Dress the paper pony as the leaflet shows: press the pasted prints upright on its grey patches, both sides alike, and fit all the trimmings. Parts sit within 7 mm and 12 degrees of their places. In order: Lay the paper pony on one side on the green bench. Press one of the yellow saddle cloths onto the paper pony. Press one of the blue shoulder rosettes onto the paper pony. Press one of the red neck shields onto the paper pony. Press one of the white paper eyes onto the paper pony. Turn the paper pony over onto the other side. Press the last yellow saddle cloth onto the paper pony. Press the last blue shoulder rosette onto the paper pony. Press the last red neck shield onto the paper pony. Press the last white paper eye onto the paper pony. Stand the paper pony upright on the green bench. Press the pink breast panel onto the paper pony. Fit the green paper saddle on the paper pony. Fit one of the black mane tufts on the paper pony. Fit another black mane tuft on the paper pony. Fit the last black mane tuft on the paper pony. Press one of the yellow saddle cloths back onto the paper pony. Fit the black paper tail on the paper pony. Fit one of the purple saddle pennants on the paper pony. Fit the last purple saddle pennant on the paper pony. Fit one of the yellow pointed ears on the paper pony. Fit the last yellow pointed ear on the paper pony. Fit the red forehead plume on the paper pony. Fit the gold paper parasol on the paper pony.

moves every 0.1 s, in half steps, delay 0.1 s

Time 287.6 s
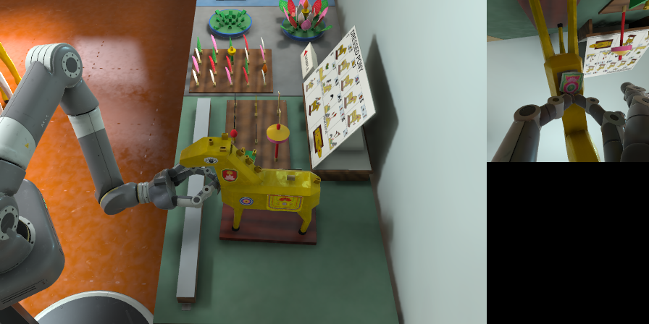C551 R468761447599496513487481597004t500495672i530602673m500522678r470602673e379672469

R502500502500490498500t500476503i500516489m500498500r500516489e474526509
R504500502498490498500t500480503i500512491r500512491
R502498502498490498500t500486502i500507494r500507494e478524507
Ri500504496r500504496
R502500500t500496501
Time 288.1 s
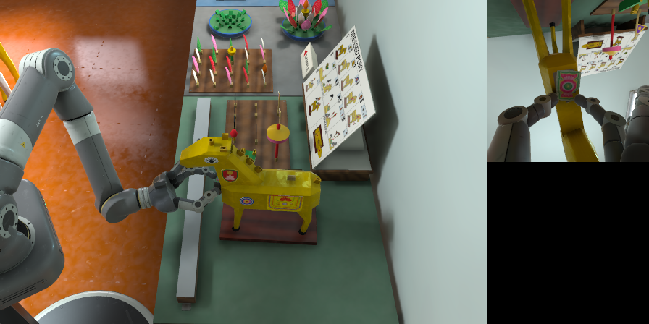C551 R468761448597494522477482596030t500469676i530623659m500522678r470623659e373678471

Rt500498499m500495498
Rt500511497i500502498m500483494r500502498
Rt500514496i500497502m500482493r500497502
Ri500494504r500494504
Rt500509498i500494504m500495498r500494504
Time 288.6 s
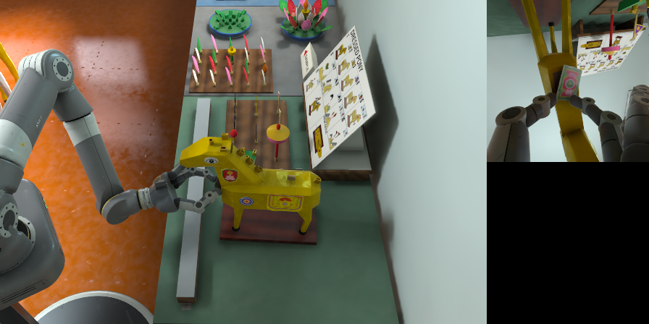C551 R469761448597494523477482596015t500471674i530617664m500509674r470617664e372679471

R500498502496502502500i500497502m500498500r500497502e486492501
R498498504490502506500t500503500m500502502e478482501
R498496504488502507500t500504500m500500501
R498496500488504507500t500502501i500503498m500501502r500503498e490472496
R500498500490506508500t500501501m500501502
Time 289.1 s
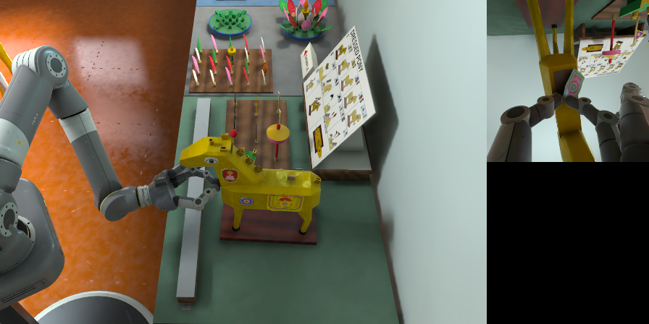C551 R468760448598499522478488597004t500478673i530605672m500505673r470605672e370676471

R498498502488506509500t500499501m500502502
R498496502488504509500t500499501i500505496m500502502r500505496
R500496502488504507500t500499501i500508495m500503502r500508495
R500496502488504507500t500499501i500510493r500510493
R500496502488504507500i500511492m500502501r500511492
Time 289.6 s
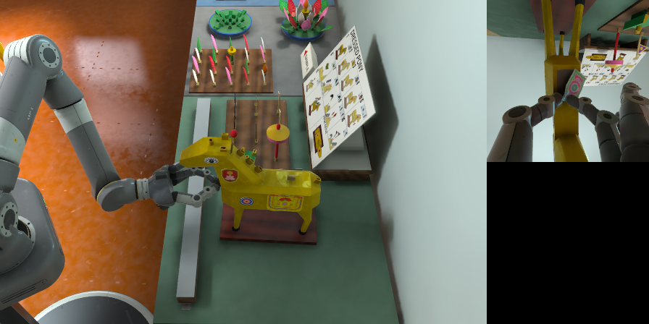C551 R468760448598508517483498599006t500478675i530606672m500508676r470606672e369666469

R502496502488506507500i500509493m500502501r500509493
R502498502488506509500t500499501i500508494r500508494
R500498502490504510500i500507494r500507494
R500496502490504508500i500507494r500507494
R502496502488504505500t500501500m500510501e494476492
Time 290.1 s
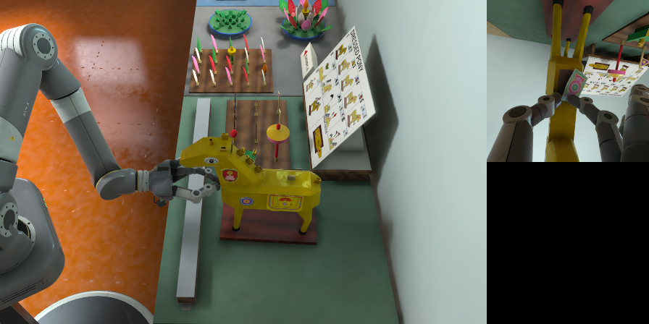C551 R468759449598517511487508599010t500477676i530616664m500510677r470616664e370657466

R502498502490504506500t500499500m500512501r500504496
Ri500504497
Rt500498500
Ri500505496r500505496
Ri500505495r500506495
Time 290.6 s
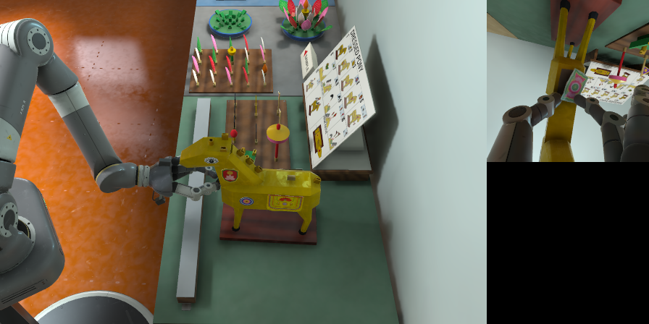C551 R468759449597521507489515598022t500476676i530619662m500521678r470615665e370653464

hold
Ri500504496r500505496
Ri500503497r500505496
Ri500503497r500505496
Ri500503497r500503497
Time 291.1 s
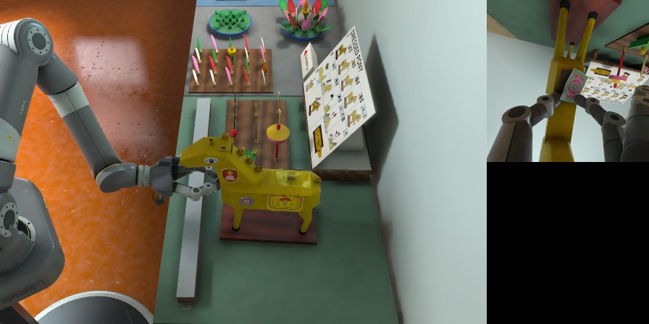C551 R468759449597521507489515598023t500475676i530620661m500522678r470621660e370653464

Ri500503497
Ri500502498m500509500r500502498
Ri500494505
Ri500496503m500509500
Ri500489507m500509500
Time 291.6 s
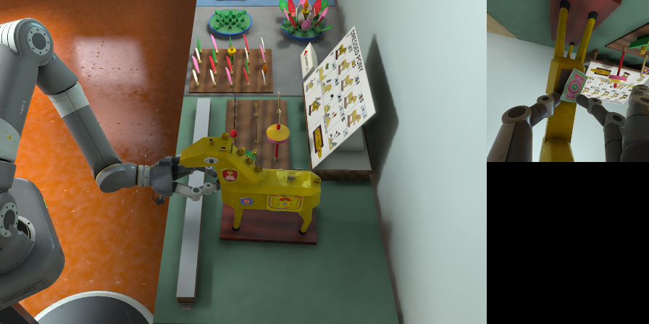C551 R468759449597521507489515598029t500475676i530616665m500528678r470624657e370653464

Ri500486509
Ri500486509
Ri500485508
Ri500484507
Ri500484507
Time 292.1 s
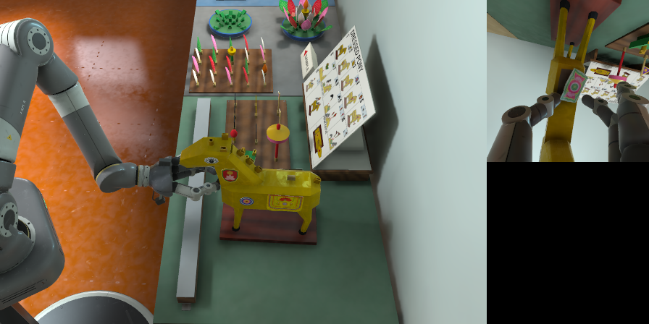C551 R468759449597521507489515598038t500475676i530595678m500537678r470625657e370653464

Rt500501501i500491504
Ri500499500
Ri500501500
Rt500500499i500503499
Rt500499499i500504499
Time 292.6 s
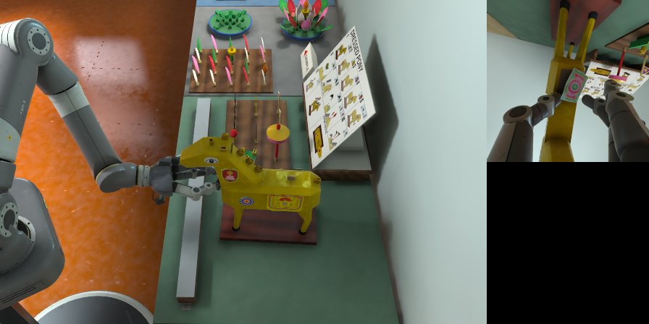C551 R468759449597521507489515598038t500476677i530577685m500537678r470625657e370653464

R500500502498502496500t500498498i500499500
R500500502498504492500
R500500500498504490500t500498499i500495501
R500502500499504488500t500499500i500494502
R500502500499506488500t500500501i500493502
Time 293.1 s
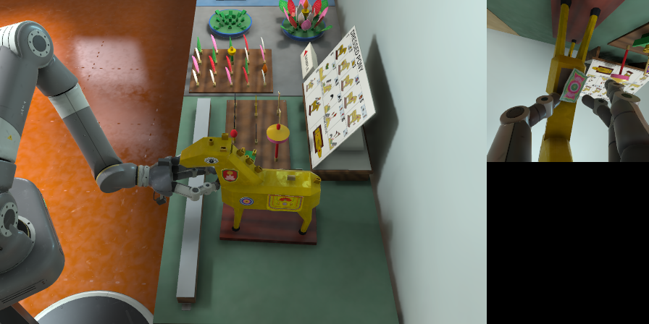C551 R468759449598517505492516598039t500474675i530577685m500537678r470625657e368656466

R500502500500506490500t500502502i500494501
R500500500500504490500t500504503i500498500
R500500500498504490500t500505502i500498500
R500502500498504490500i500495500
R500502500498504492500t500502500
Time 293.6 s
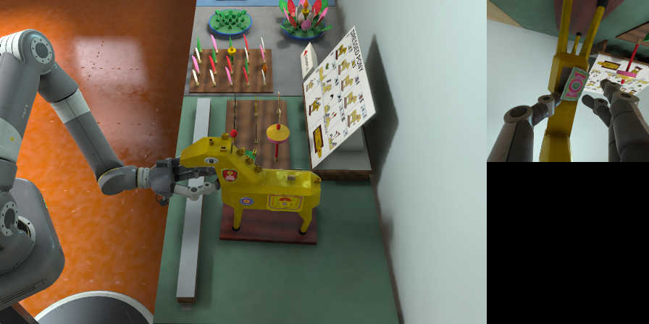C551 R468759449600507501498517598037t500477677i530570687m500537678r470625657e366663469

Rt500499498i500495500
R500500500500502498500t500495496i500493500
Rt500492497i500493500
R500500500t500492496i500493500
Rt500492498i500493500
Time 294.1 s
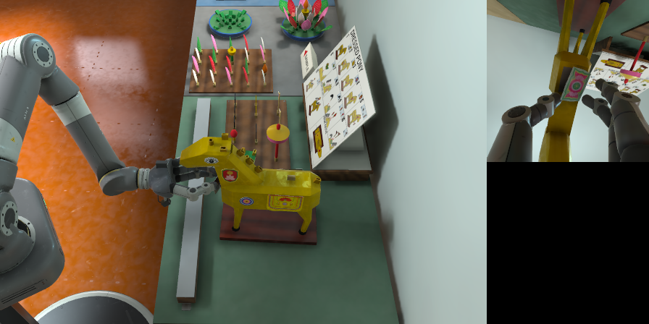C551 R468759449600503498501518598038t500475675i530560687m500537678r470625657e365667470

Rt500496501i500493500
Rt500502504i500494499
Rt500507504i500495499
R500498502i500495499
Ri500495499
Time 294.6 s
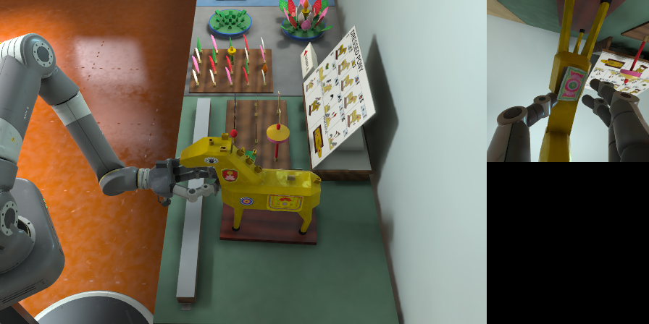C551 R468759449600503498501518598042t500471676i530550686m500537678r470625657e365667470

Ri500495499
Ri500495499
Ri500495499
Ri500495498
Ri500496498
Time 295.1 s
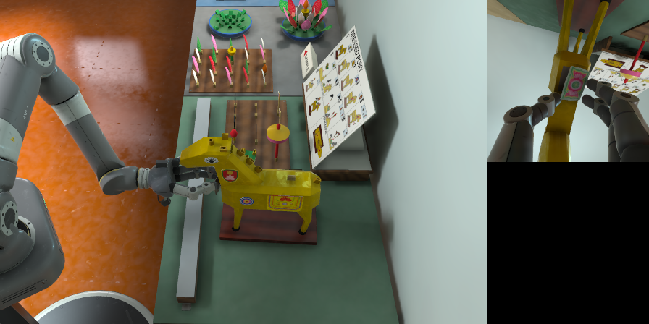C551 R468759450600503498501518598038t500476677i530542685m500537678r470625657e365666470

Ri500496498
Ri500495498
Ri500495498
Ri500495498
Ri500495498
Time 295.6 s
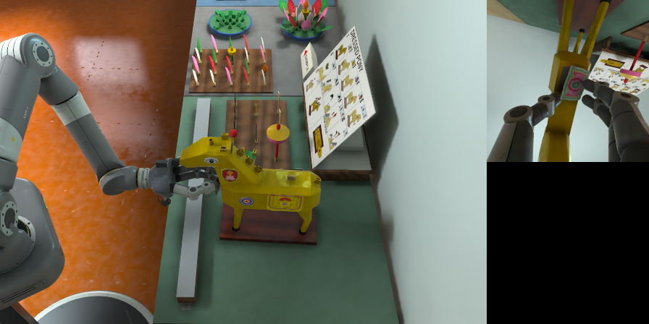C551 R468759450600503498501518598038t500476677i530534681m500537678r470625657e365666470

Ri500496498
Ri500497498
R502500498
R502502494498500500500i500499499
R500502490
R500502490498498500500
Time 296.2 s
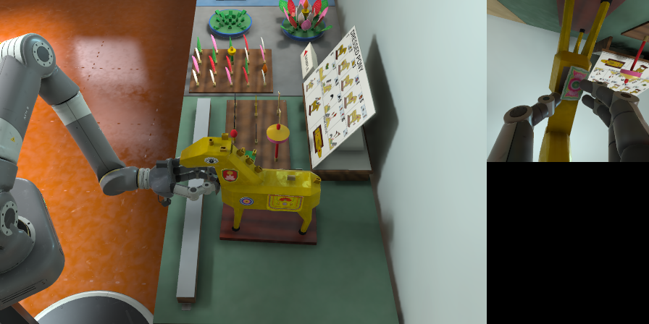C551 R469759449600503498501518598038t500476677i530529678m500537678r470625657e365667470

R500502492
hold
hold
hold
hold
Ri500492501
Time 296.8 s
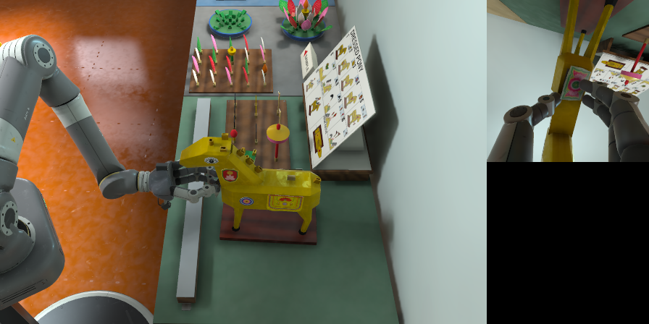C551 R469760447600503499500519598038t500476677i530528678m500537678r470625657e365668470

hold
Ri500492500
Ri500493499
hold
hold
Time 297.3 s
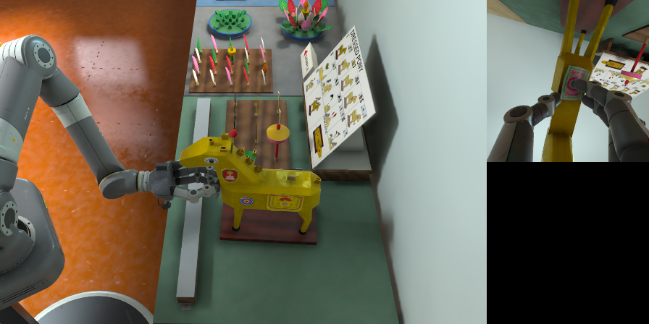C551 R469760447600503499500519598038t500476677i530519678m500537678r470625657e365668470

hold
hold
hold
hold
R502500500500500498500
R502502500500500496500
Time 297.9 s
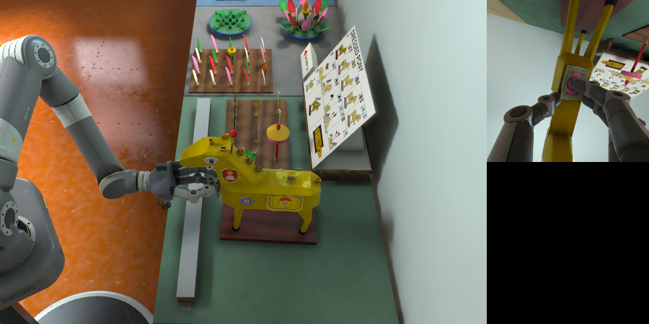C551 R469760447600503499500519598038t500476677i530517678m500537678r470625657e365668470

R502502500
R502502500498500498500
R502502498498500496500
hold
R500500500
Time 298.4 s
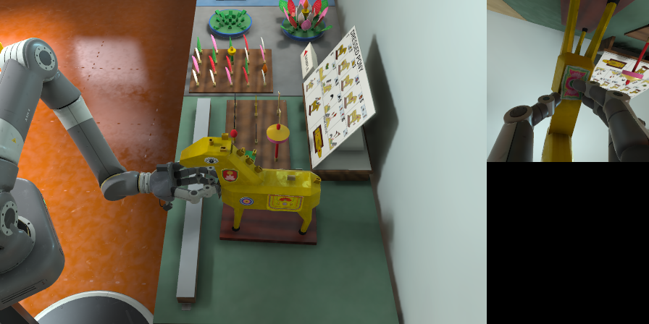C551 R469760447600499499501520598038t500476677i530517678m500537678r470625657e365671471

hold
hold
R500500500500500498500
hold
R500500500500500496500
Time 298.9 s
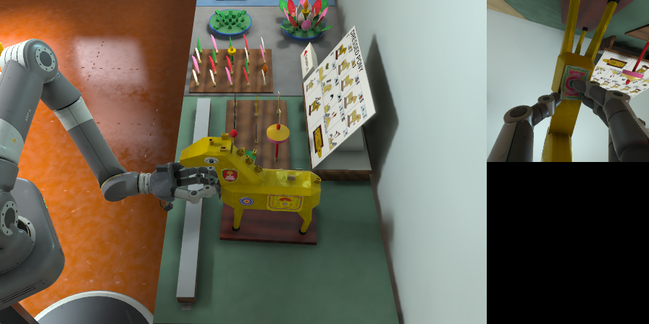C551 R469760447600498499501520598038t500476677i530517678m500537678r470625657e365672471

R502500500500500494500
hold
R500500498500502496500
R500500498500502494500
R502500498500500494500i500500501
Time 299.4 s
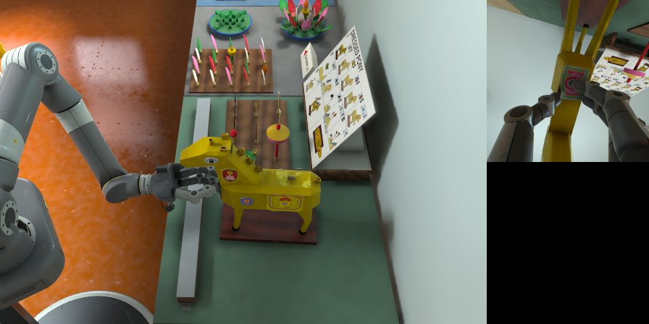C551 R469760448600495499502520598037t500476677i530516678m500537678r470625657e364675472

R502500498498500496500
R502500498498500496500i500501502
R504500498500500494500
R504498500500500494500i500503502
R504498500i500504501
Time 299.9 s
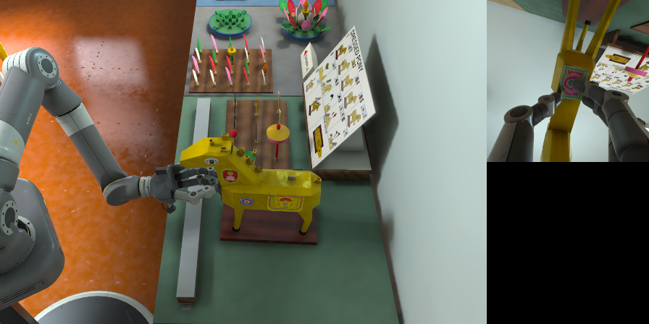C551 R469760447600491499503520598037t500476677i530515678m500537678r470625657e363679472

Ri500506501
Ri500507501
Ri500507501
Ri500506501
Ri500504501
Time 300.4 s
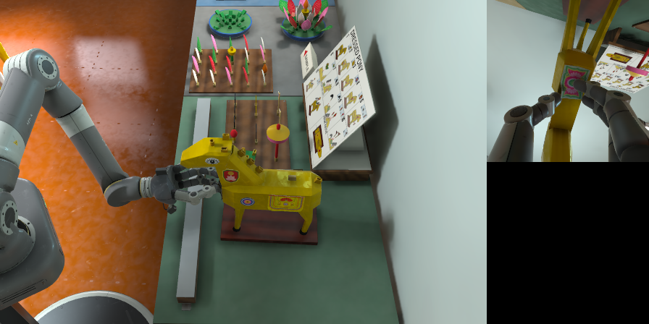C551 R469760447599489499504520598037t500476677i530518678m500537678r470625657e363679472

Ri500501501
Ri500498501
Ri500495501
Ri500493501
Rt500491500i500492500m500512500
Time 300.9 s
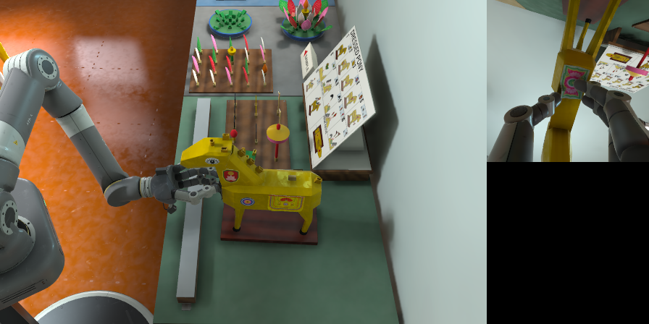C551 R469760448599489499503520598037t500476677i530518679m500537678r470625657e363679472

Rt500485500i500493499
Rt500486499i500496497m500512499
Rt500485499i500503498
Rt500490499i500507499m500503500
Ri500506501
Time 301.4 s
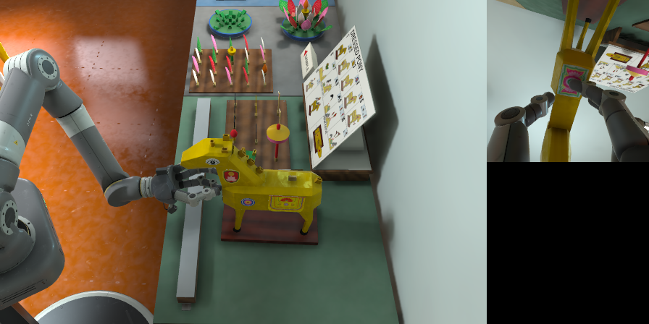C551 R470760447599489499504520598065t500462677i530511677m500550678r470625657e363680472

hold
hold
hold
hold
R496508496
R494518490
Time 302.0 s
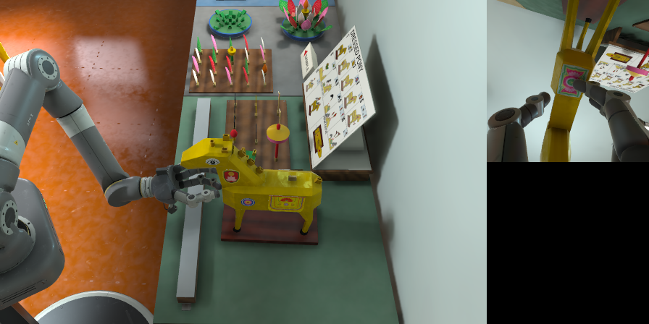C551 R469760447599489499504520598072t500455676i530517678m500551678r470625657e363680472

R496520490
R502516492
R506508494
R508502498
hold
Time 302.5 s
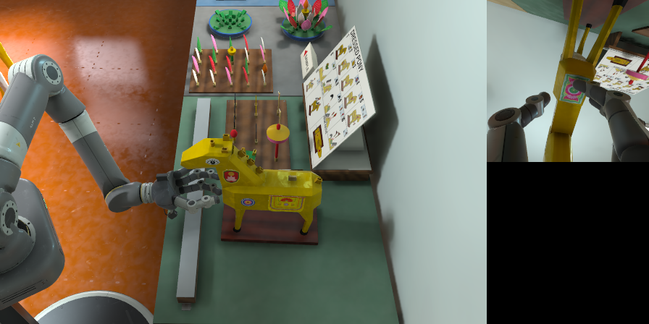C551 R469764445599489499504520598072t500455676i530517678m500551678r470625657e364684473

Ri500500501
Ri500500502
Ri500501502
Ri500502502
Ri500503502
Ri500504501
hold
Ri500505500
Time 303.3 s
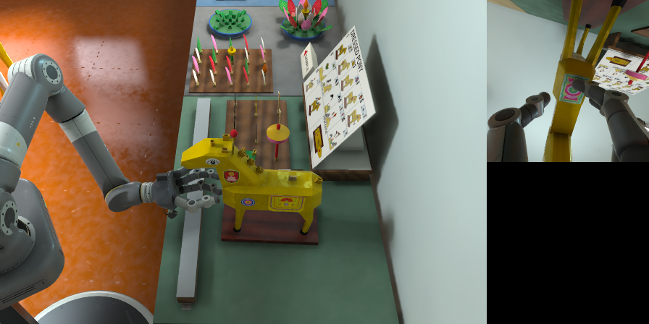C551 R469764445599489499503520598072t500455676i530516678m500551678r470625657e364684473

Ri500505500
R504498498
R500488500
R496476500i500503502
R496468500i500500502
R498464500i500497500
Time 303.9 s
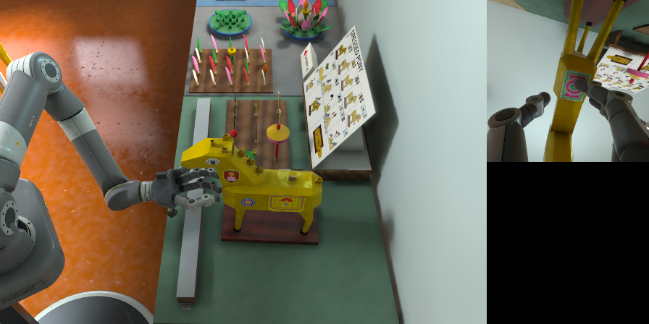C551 R469762445599489499504520598072t500455676i530520678m500551678r470625657e363681473

R502468500i500496499
R504476500
R506486500
R508494500i500499500
hold
